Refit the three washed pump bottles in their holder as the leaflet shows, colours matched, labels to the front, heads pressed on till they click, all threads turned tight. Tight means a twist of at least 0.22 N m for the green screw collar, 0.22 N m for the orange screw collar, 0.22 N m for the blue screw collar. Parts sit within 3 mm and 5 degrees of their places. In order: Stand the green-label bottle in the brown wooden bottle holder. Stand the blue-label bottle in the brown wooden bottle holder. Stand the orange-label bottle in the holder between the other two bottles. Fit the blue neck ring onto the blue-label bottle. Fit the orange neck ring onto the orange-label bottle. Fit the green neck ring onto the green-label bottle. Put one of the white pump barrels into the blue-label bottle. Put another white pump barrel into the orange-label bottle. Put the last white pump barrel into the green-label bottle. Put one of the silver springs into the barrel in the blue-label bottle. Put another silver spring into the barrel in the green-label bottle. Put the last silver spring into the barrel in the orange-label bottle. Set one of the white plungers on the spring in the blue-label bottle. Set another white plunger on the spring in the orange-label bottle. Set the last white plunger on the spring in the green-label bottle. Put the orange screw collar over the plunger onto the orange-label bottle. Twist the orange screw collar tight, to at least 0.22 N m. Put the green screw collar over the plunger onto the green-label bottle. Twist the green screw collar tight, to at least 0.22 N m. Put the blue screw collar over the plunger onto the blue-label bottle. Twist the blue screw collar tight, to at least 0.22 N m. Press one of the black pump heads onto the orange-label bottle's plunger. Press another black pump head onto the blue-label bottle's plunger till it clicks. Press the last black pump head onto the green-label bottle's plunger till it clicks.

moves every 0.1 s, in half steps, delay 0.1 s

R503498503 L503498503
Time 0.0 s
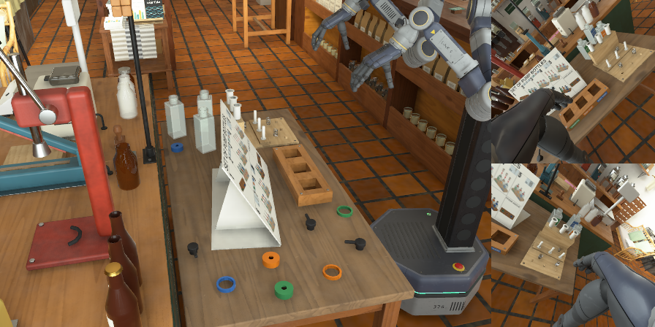C531 R579635675500600500400500500096t515488623i521606624m504606625r487607622l472604602e656637659 L598641594500600500600500501096t515512623i521394624m504394625r487393622l472396602e669636550

hold
Ri501500500r500489501l500498501
R502500501i502500500m501500500r500458494l502476507
Ri502500500m502500500r502437467l506446496
Rm502500500r503450448l507439468
Rr502477457l505462455
Rl501489465
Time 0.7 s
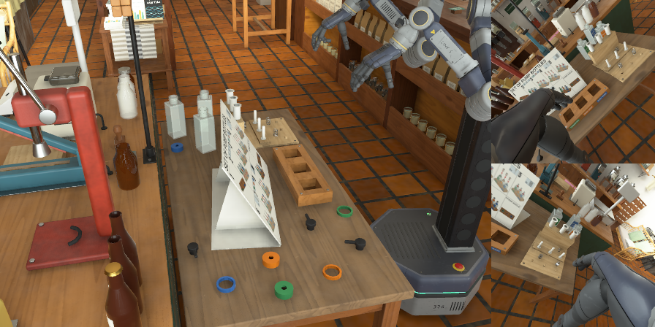C531 R579635674500600500400500500096t515488623i523605624m505606625r488550602l476562605e656637659 L598641594500600500600500501096t515512623i521394624m504394625r487393622l472396602e669636550

Rl500500486
Rr500500498l500502495
R501498503r500500498l500501497
R499494504499500502500r500500498
R492488505498500506500r500500498l501500499
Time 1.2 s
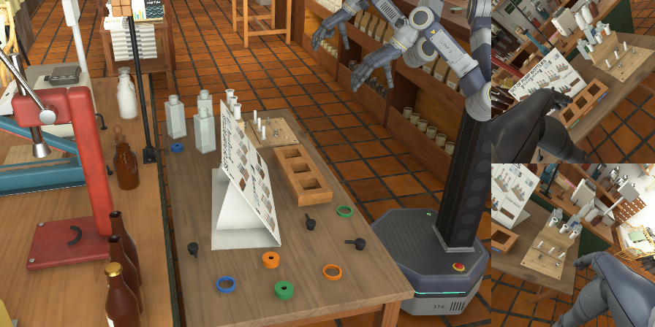C531 R579635674500600500400500500096t515488623i523606624m506606625r490539570l478539562e656637659 L598641594500600500600500501096t515512623i521394624m504394625r487393622l472396602e669636550

R485482505497502508500l501500499e484500509
R481476506495502509500e477502515
R476472508494502511500r500501499e473502516
R471464511495502515500e468500518
R466458513494502517500r500501499e464500523
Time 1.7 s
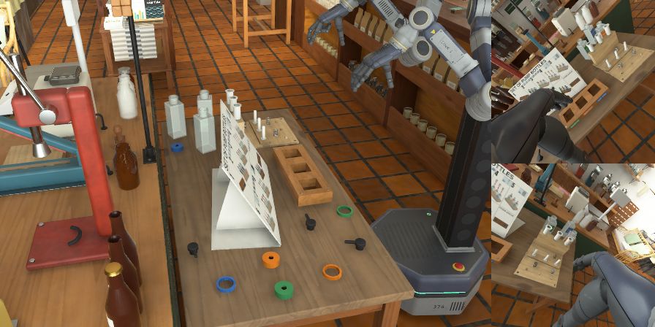C531 R573630675493600497400493502096t515488623i523606624m506606625r490539567l479539560e652637662 L598641594500600500600500501096t515512623i521394624m504394625r487393622l472396602e669636550

R463454514494502517500e460498528 L502498501
R462450516495502519500e458500534
R463446521494502521500e456500539
R462444523494500521500e455500548
R462442523494500521500e455498554
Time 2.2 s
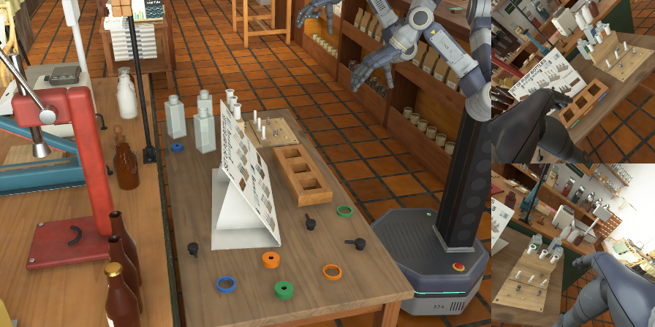C531 R562616679476597492403476504096t515488623i523606624m506606625r490540567l479539560e640636670 L598641594500600500600500501096t515512623i521394624m504394625r487393622l472396602e669636550

R465444526497500520500e456498558
R467448526497500520500e457500565
R469454527498498518500e461500573
R472460530501498515500e465498579
R476468532502498513500e470496585
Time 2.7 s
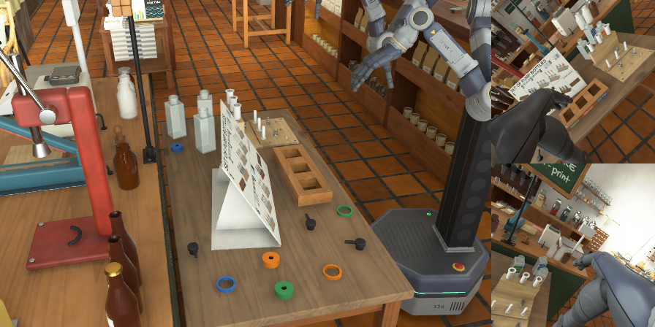C531 R551602685459590490409459504096t515488623i523606624m506606625r490540567l479539560e628636687 L598641594500600500600500501096t515512623i521394624m504394625r487393622l472396602e669636550

R480480533501496509500e476496589
R481490536e484496592
R484502539502498501500e491494595
R485512541503498499500e499494597
R486510544504498499500e503486599
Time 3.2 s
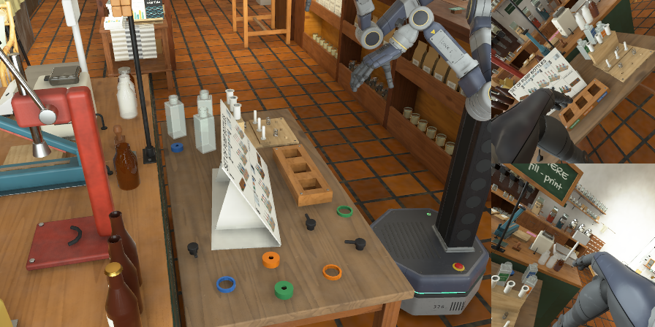C531 R544597694453588491412453501096t515488623i523606624m506606625r490540567l479539560e622634712 L598641594500600500600500501096t515512623i521394624m504394625r487393622l472396602e669636550

R487504548507496498500e505476599
R490506552508496496500e511470600
R492514559508498495500e520468599
R498526565507502492500e527468595
R501538573507504488500e535468591
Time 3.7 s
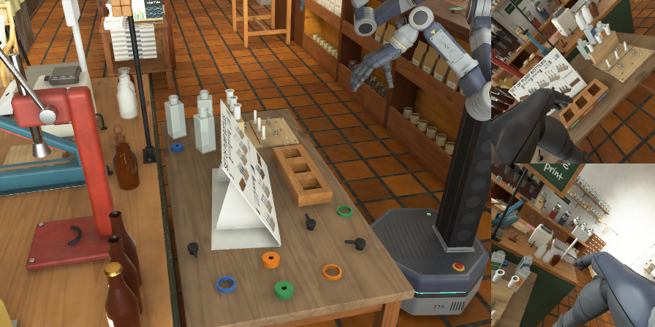C531 R540601708456590496410456496096t515488623i523606624m506606625r490540566l479539560e625628740 L598641594500600500600500501096t515512623i521394624m504394625r487393622l472396602e669636550

R508546579506504483500e542466585
R514552584504508482500e548466579
R520556586502510482500e553468572
R526558586500512481500e554468562
R533558586499514480500e555470554
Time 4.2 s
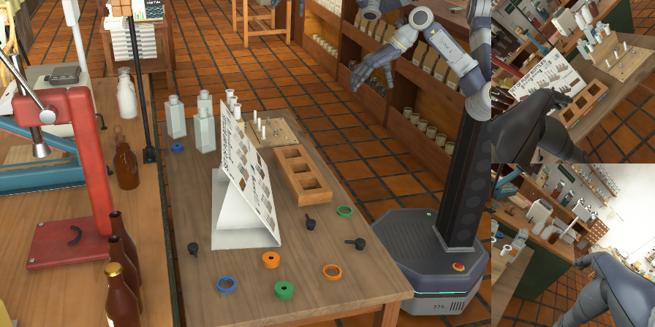C531 R543615730471596503404471500096t515488623i523606624m506606625r490540566l479539560e637619763 L598641594500600500600500501096t515512623i521394624m504394625r487393622l472396602e669637550

R538556584497514480500e553470547
R539552580496514482500e552474540
R541548574497514484500e547472534
R540544565497514484500e543476528
R538538558497514486500e537478522
